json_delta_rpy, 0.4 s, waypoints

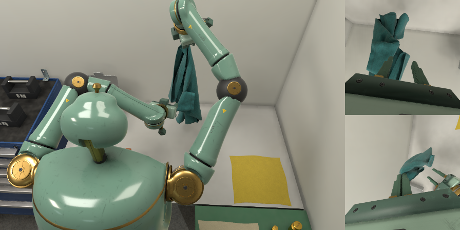R 580 -202 560, 50 -1 -87, -81 -36 -46, 2. L 511 -144 291, 84 -18 -50, 21 98 -1, 50. Base. Camera -321 -246 1131, 67 7 -74, 10 -100 -1

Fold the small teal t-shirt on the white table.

{"right": {"position": {"x": 0.2, "y": -0.4, "z": -0.1}, "rotation": {"roll": 0.0, "pitch": 0.0, "yaw": 0.3}, "grip": 0.00}, "left": {"position": {"x": 25.4, "y": -2.6, "z": -5.0}, "rotation": {"roll": 0.1, "pitch": 0.0, "yaw": -0.7}}, "base": {"forward": 0.2, "left": -0.1, "turn_left": 0.0}}
